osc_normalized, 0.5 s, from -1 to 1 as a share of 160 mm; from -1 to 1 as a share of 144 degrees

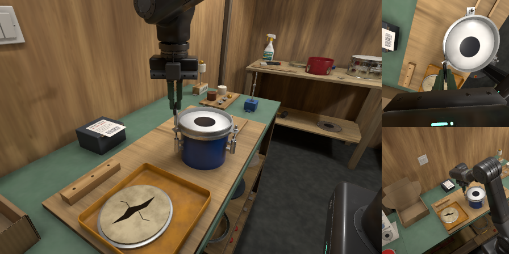R 577 10 1019, 0 0 -100, -84 -54 0, 7. Base. Camera 269 395 1230, 48 -72 -49, -82 -57 2

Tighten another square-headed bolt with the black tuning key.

[-0.005, -0.002, -0.016, 0.002, -0.001, 0.002, 0.99, 0.000, 0.000, 0.000]
